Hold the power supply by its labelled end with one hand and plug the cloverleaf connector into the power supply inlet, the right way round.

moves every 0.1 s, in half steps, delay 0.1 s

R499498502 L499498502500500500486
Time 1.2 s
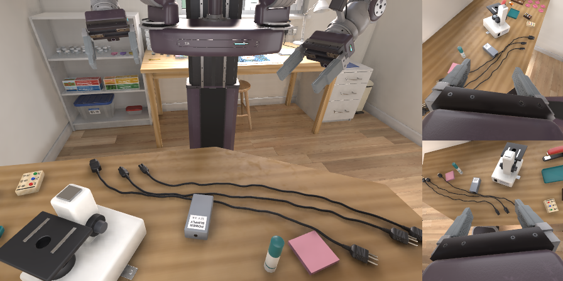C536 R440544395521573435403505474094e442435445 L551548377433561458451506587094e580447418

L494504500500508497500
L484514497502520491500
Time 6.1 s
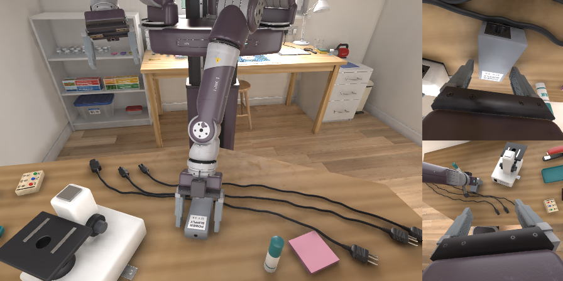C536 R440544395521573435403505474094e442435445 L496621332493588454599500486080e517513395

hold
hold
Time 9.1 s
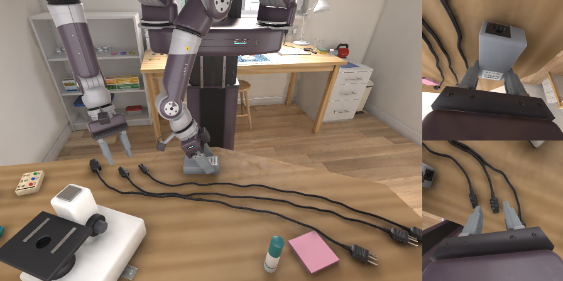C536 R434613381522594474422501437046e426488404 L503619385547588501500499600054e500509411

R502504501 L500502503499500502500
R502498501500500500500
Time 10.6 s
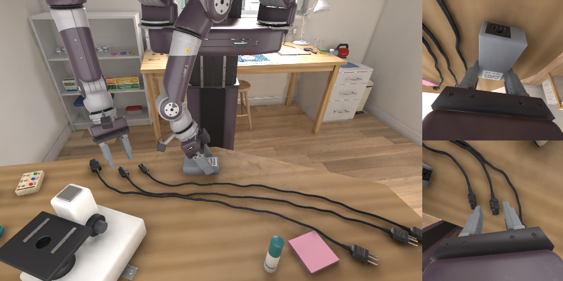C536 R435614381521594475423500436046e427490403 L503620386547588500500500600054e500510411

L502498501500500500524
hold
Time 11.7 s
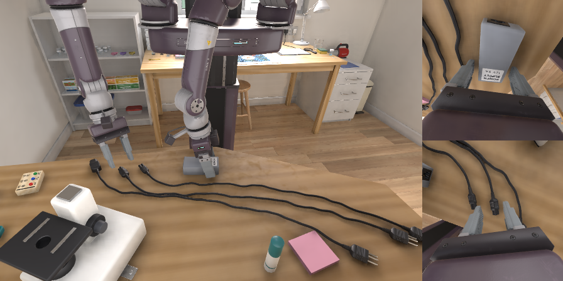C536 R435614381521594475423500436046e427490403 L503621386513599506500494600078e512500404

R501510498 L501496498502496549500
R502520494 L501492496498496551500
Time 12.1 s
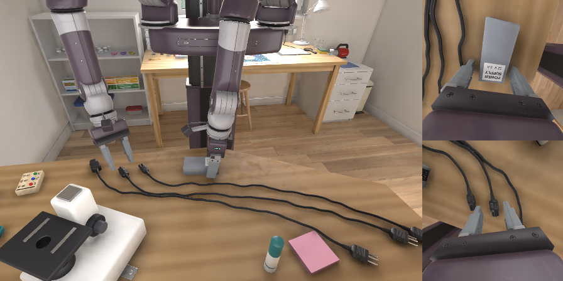C536 R435617379521594475423501436046e427494401 L503621386478597507499493600078e529501407

R505522494 L503494500495498561500
R504518495 L503494497490498560500
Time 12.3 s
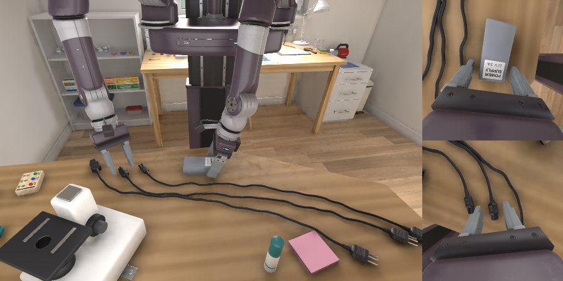C536 R435620379521594475423501436046e427496401 L504620386464593506500494600078e534503409

R504514495 L504494498490498552500e555542497
R504508498 L504494498493498539500
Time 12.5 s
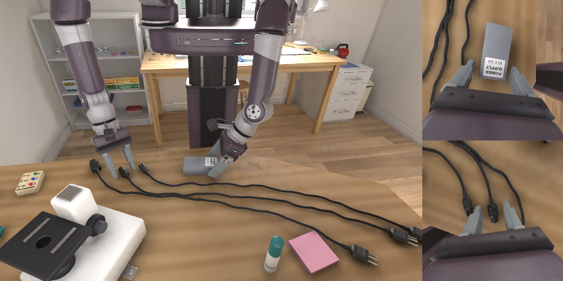C536 R436622378521594475423501436046e428499400 L504620386441581502501497600078e544511411

R503502500 L503496500496498523500
hold
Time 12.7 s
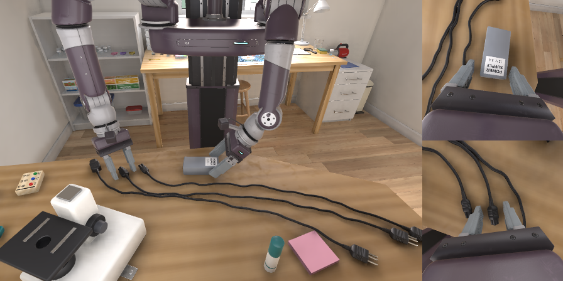C536 R436623378521594475423500436046e428499400 L504620386432574500500499600078e547513410

hold
L502498501499500502500
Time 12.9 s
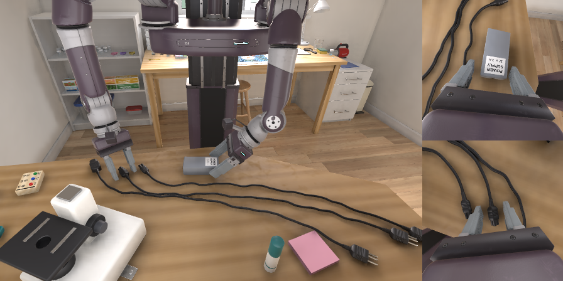C536 R436623378521594475423500436046e428499400 L504619386431572500500500600078e547513411

hold
hold
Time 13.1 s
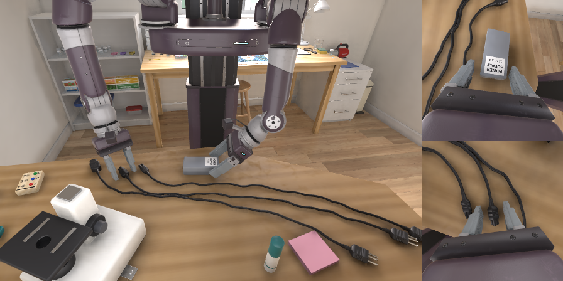C536 R436623378521594475423500436046e428499400 L504619386431572500500500600078e547514411

R502500501500502500460 L500500506500500500460e498498493
R502500501500502500460 L501502508500500500460e498498490
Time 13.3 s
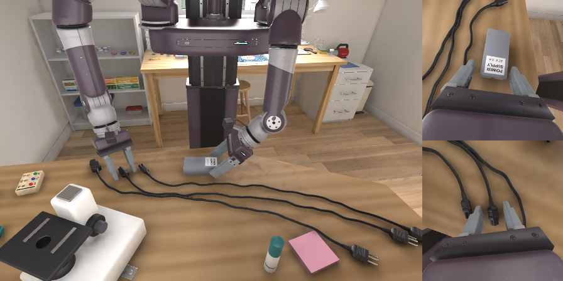C536 R436623378521594475423500436046e428499400 L504619386430572500500500600078e547514410

R500500503500500500460 L499502507500500500460
R502494501500500500478 L500500506500500500460
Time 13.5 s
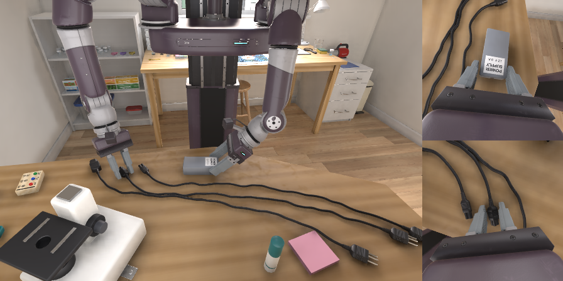C536 R436623378521594475422500437021e428500400 L504620386430572500500500600053e547513409

R504478501501506498500 L500488506500500500490
R507458498501514496500 L499474504501500498490
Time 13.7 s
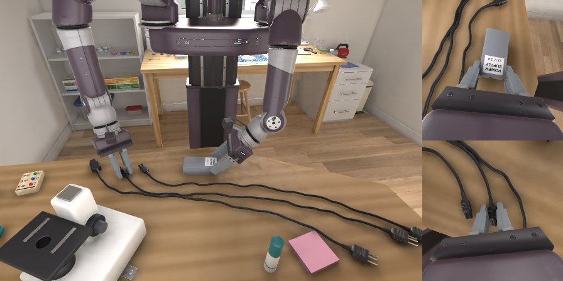C536 R436623378521594475422501437021e428498400 L504620387430572500500500600054e547513410

R514450493505528488500 L497460503503498490490
R519452490508542481500 L498454506507494480500
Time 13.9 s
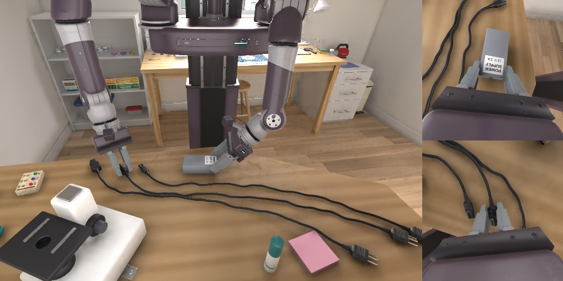C536 R437618377521594474418503443021e429493400 L504617387432573500500500600054e546508410

R522462487510550477500 L495452506509492474500
R523472485510552477500 L491454508509492468500
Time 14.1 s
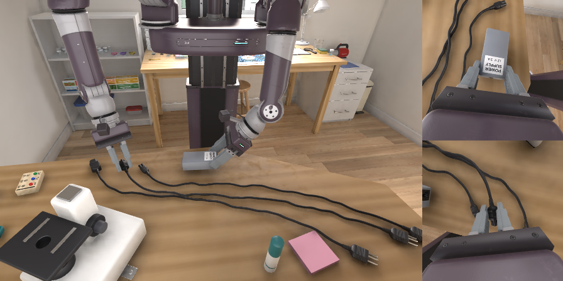C536 R439613376524593474410511457021e429489398 L504612387438579500496497600054e543500411

R526480485511550478500 L488454508504492464500
R526482485512550476500 L487452510500492463500
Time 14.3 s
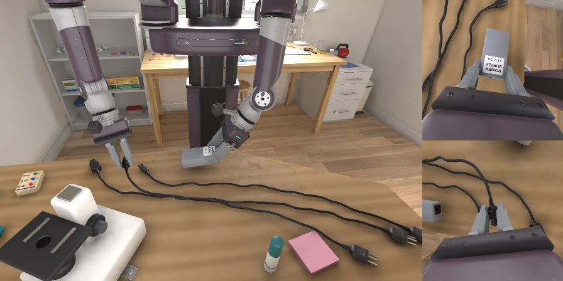C536 R441611374526593473406518471021e429489397 L503609388446584501494495600054e540496412

R527484487512550476500 L485450508495490466500
R529488488512550476500 L482450508489490467500
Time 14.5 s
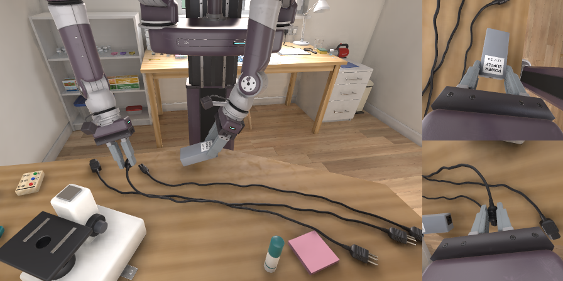C536 R444609372530591472405529494021e430487395 L501603389460592498489497599054e532484415

R529490488514550478500 L479452509485490469500
R529492488515550476500 L478454507481490470500
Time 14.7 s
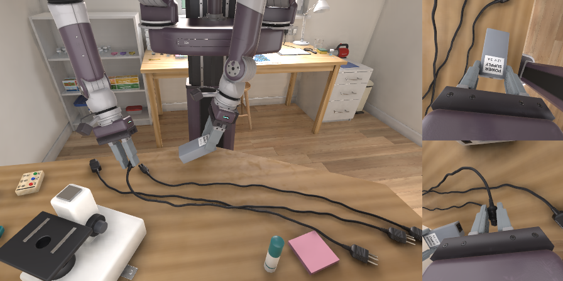C536 R447608371532590471408537513021e431487393 L499598389472596492485503599054e526477417

R529492488515550476500 L479458506477490475500
R530494489516548475500 L480462504473488477500
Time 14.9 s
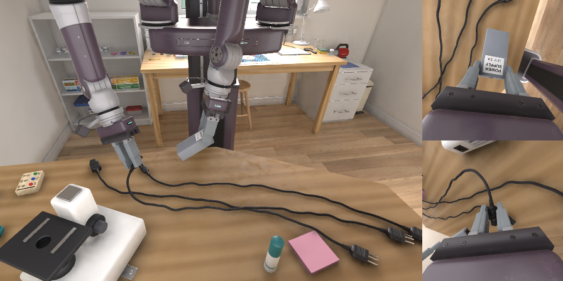C536 R450608369534589470416543531021e432487391 L497593390482597484482513598054e520471420

R532494490516548475500 L482466506470488480500e457480544
R532496493516548475500 L483470504470488482500e465490547
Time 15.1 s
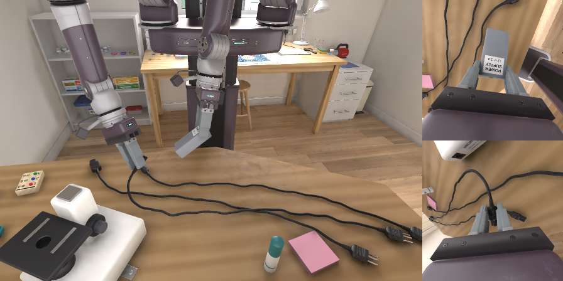C536 R453607368537588469427548548021e433487390 L495589390491596474479524595054e515469425

R535494496516548475500 L486474504472490487500
R537494497518546476500 L487480502474492491500
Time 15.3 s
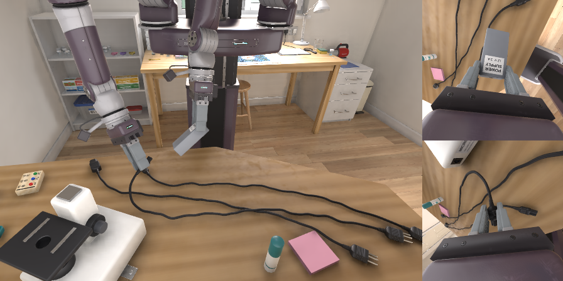C536 R456607367539586468441551563021e435488389 L493587390499593464477535591054e512469429

R534496500517540477500 L493486502480494496500
R530496505514534480500 L496490502487496497500
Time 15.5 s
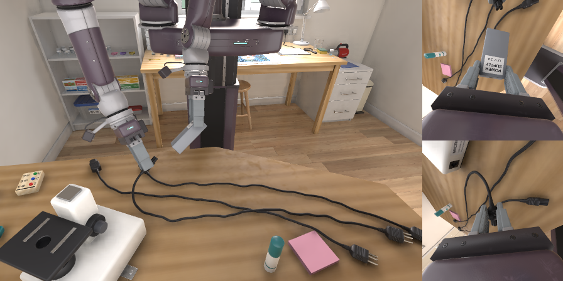C536 R460607367542585467457550575021e437488388 L492585390503589455476544587054e511469432

R526496509510524485500 L499494502491498498500
R522496511508516491500
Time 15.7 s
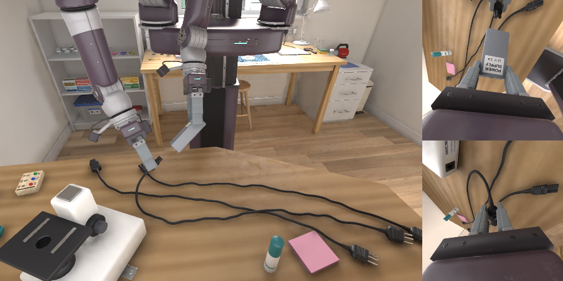C536 R463606367543583466469549581021e438489387 L491584390504588452475547585054e510470433

R513496509504508495500
hold
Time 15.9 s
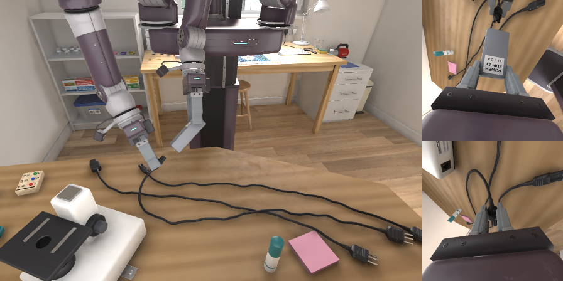C536 R465606368544583466475548584021e439489387 L491584390504587451475548584054e510470434

hold
hold
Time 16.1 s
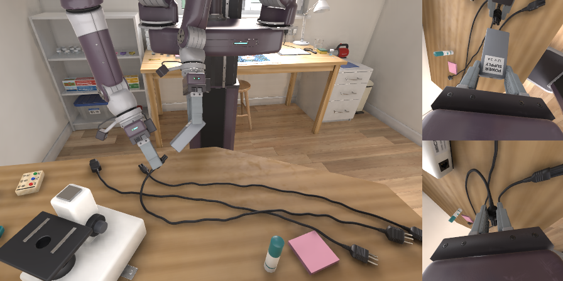C536 R465606368544583466475548584021e439489387 L491584390504587451475548584054e510470434

hold
hold
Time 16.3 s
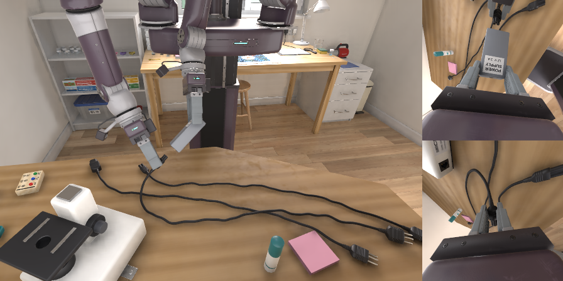C536 R465606368544583466475548584021e439489387 L491584390504587451475548584054e510470434

R510494506498502499500
R516488511500504497500
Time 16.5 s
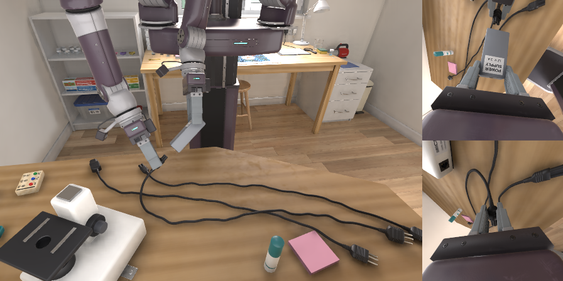C536 R465606369544583466476548584021e439489387 L491584390504587451475548584054e510470434

R520486514
R520486514
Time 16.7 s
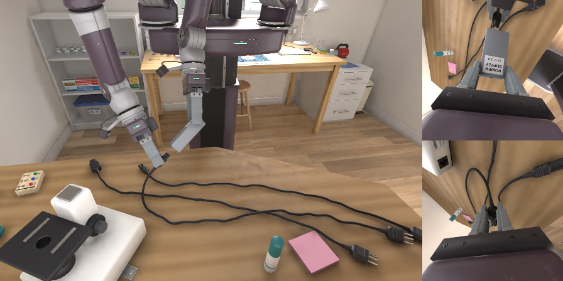C536 R467605370545582465477548585021e441488387 L491584390504587451475548584054e510470434

R516490511
R511492509
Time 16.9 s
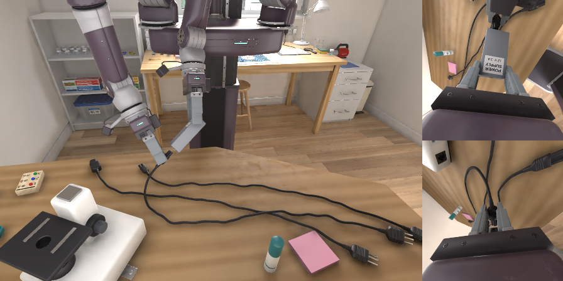C536 R469604371545582465477548585021e442487388 L491584390504587451475548584054e510470434

R506494505
hold
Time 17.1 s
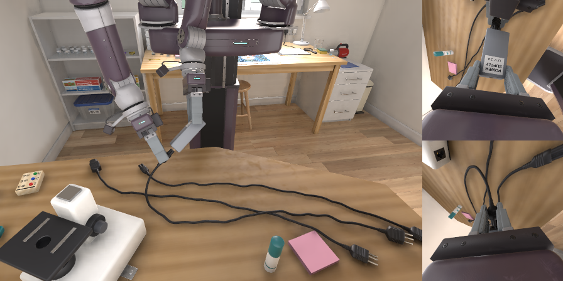C536 R469603371545582465477548585021e442486388 L491584390504587451475548584054e510470434

hold
R503498505500502500500
R505496507
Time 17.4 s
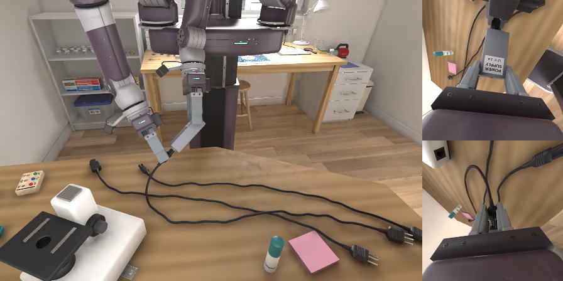C536 R469603371545582465477548585021e442486388 L491584390504587451475548584054e510470434

R508494507
R510492506
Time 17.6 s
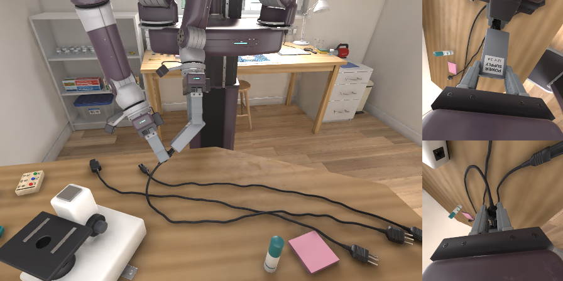C536 R470603372545582465478548585021e443486388 L491584390504587451475548584054e510470434

R512490510
R514488512
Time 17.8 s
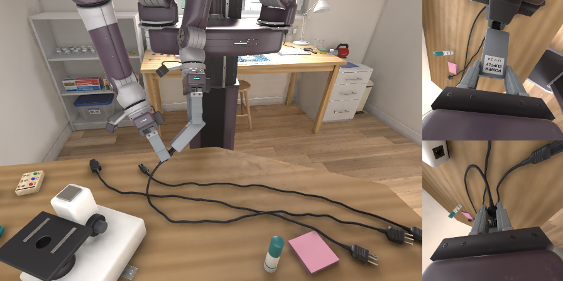C536 R471602373544582465478548585021e444485388 L491584390504587451475548584054e510470434

R518486513500498497500
R523484517502496494500
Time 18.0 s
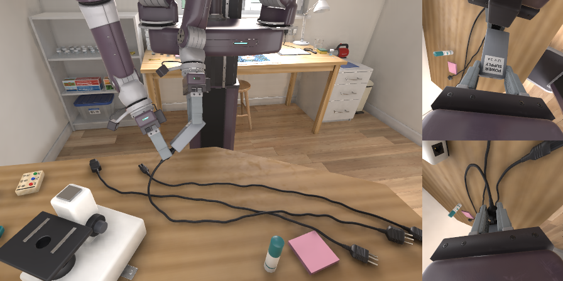C536 R472601373544582464478548585021e445484388 L491584390505587451475548584054e510470434

R526482519503494490500
R524482521503494490500
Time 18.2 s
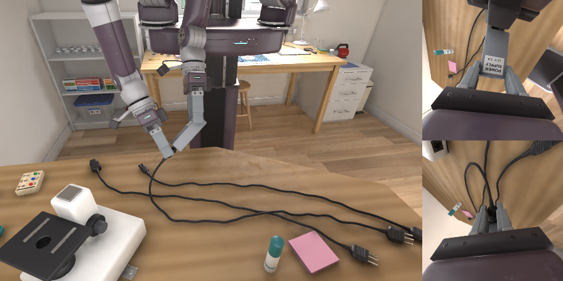C536 R473600374545582465478548585021e446484388 L492584390505587451475549583054e510469434

R520486517502494491500
hold
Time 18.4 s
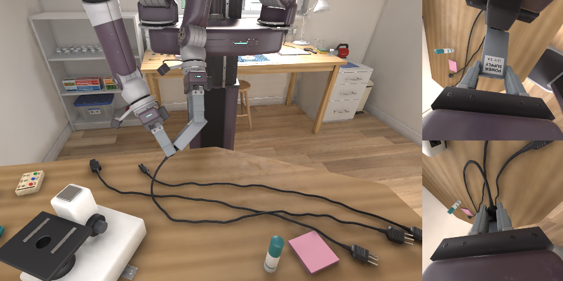C536 R475600375547581466478548585022e446484388 L493583391506587451475549583054e510469434

R503496508503498497500
R495500503502500501500
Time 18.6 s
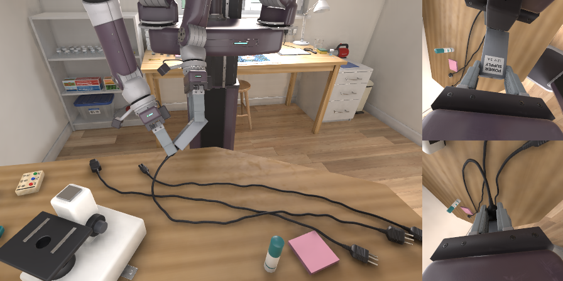C536 R475600375547581466478549584021e446484388 L493583391506587451475549584054e510469434

R489504498500502503500
R488506495499502504500
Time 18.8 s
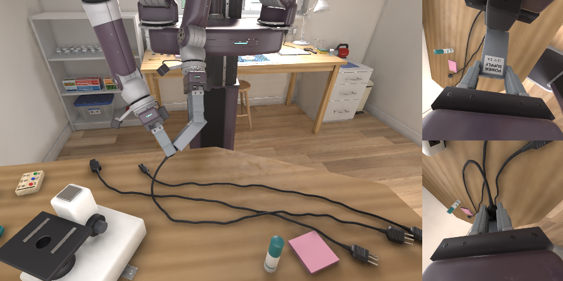C536 R474600374546582466478548585021e445484388 L492584390505587451475548584054e510470434

R493506496
R496502499
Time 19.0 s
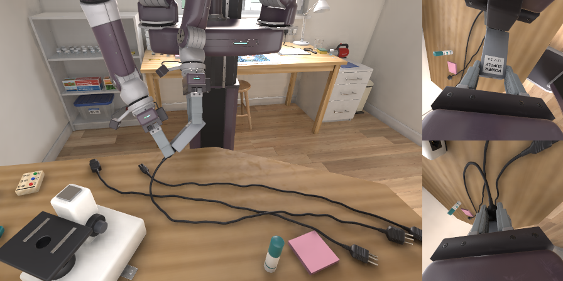C536 R473601374546582465478548585021e445484388 L491585390504587452475548584054e510470433

hold
hold
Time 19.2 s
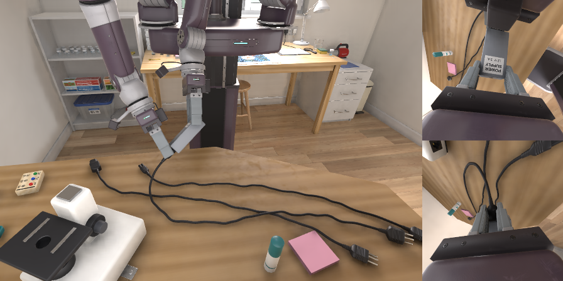C536 R472601374545582465478548585021e445484388 L491585390504587452476548584054e510470433

R502500501499500502530
R505498504500500500500
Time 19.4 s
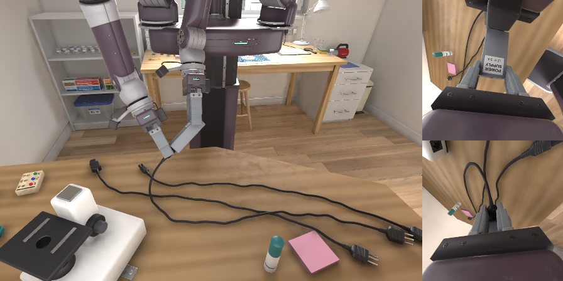C536 R472601374545582465478548585021e445484388 L491585390504587452476548584054e510470433

R505496504
R500494503
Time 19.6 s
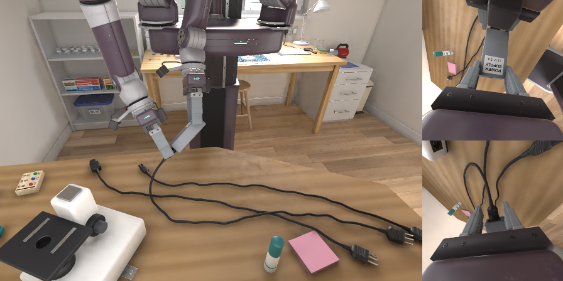C536 R473601374546582465478548585051e445484388 L491584390504587451475548584054e510470434

R483488501
R463480497 L502500501500500503500
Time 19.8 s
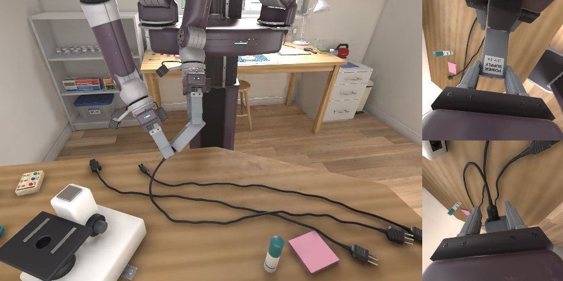C536 R472600374546582465478548585051e443483389 L491584390504587451475548584054e510470434

R440470490 L503512503501500508500
R423464482 L507526504503498515500
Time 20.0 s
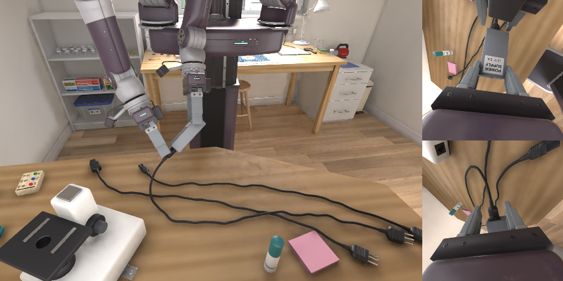C536 R469599374546582465478548585051e441482389 L491585390504587452475548584054e510470433

R419464475 L513536506505496525500
R420466471 L515538505505496531500
